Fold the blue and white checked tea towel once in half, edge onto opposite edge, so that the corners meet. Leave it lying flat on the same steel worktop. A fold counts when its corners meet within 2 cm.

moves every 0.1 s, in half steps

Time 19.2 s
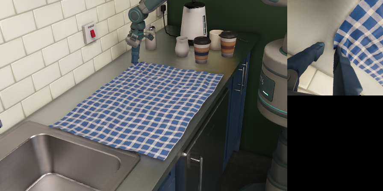C529 R482660632486599508488507401032e564547587

R506504504
R506508506
R506508504
R506506504
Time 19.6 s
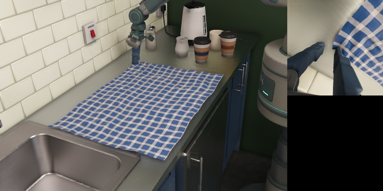C529 R483662633486599508488507401032e564549588

R508506504
R501496496
hold
hold
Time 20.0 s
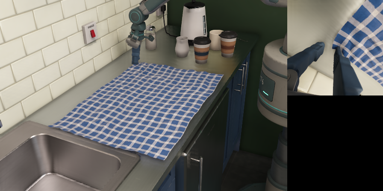C529 R482662633486599508488507401032e564549588

hold
hold
hold
R506498504
R510498511
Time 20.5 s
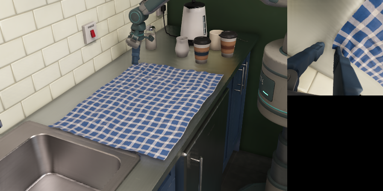C529 R483662633486599508488507401032e564549588

R512498517
R509498516
R505498509
hold
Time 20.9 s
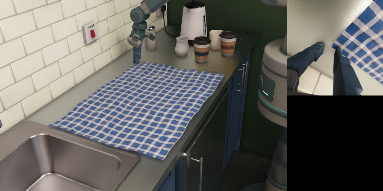C529 R484662637486599508488507401032e565549590

hold
R502480499
R500460500
R498444501
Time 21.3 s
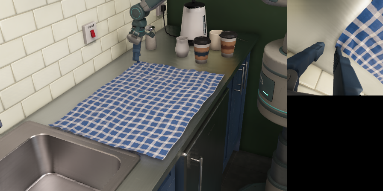C529 R484657637486599508488507401032e565547590

R499446498
R499464498
R501486497
hold
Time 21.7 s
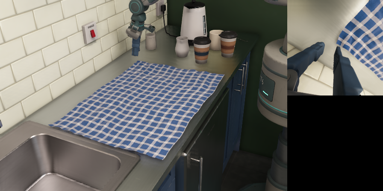C529 R483651637486599508488507401032e566544589

hold
R506494473500498500500
R510492446500496500500
R510490417498494501500
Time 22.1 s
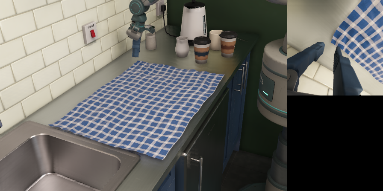C529 R484651630486599508490506401032e566540587

R514492401496492499500
R516492389496492499500
R518492387496492499503
R516490383496490501500
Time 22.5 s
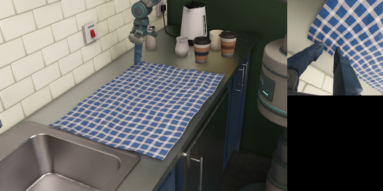C529 R487650608486599504496504400035e566529577

R516490383496490501503
R516490383496490499500
R516492383494492500500
R516492383494492500500
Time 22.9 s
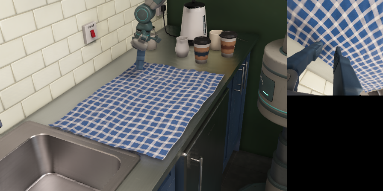C529 R490649584485599501502501400037e567520565

R519490384494492500503
R516490383496490499500
R516490383496490501500
R516492383496490501500
